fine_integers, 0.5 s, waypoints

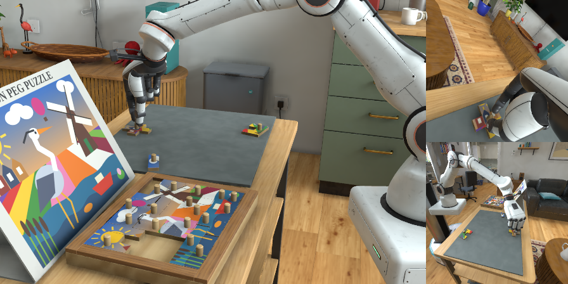R 694 -439 810, 0 0 -100, 38 -92 0, 3, tips 21 49 177, 23 84 178, 9 62 105, -14 57 94, -31 56 85. Base. Camera 555 983 1301, -5 -93 -37, -100 4 3
69394,-43939,81018,-30790,-6111,-9,286,2139,4879,17678,2263,8421,17804,917,6168,10515,-1370,5742,9357,-3054,5569,8461,0,0,0

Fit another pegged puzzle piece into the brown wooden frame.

69454,-43914,79971,-30800,-6117,-23,295,2150,4851,17684,2256,8411,17803,907,6122,10483,-1371,5740,9365,-2993,5591,8402,-1,4,0
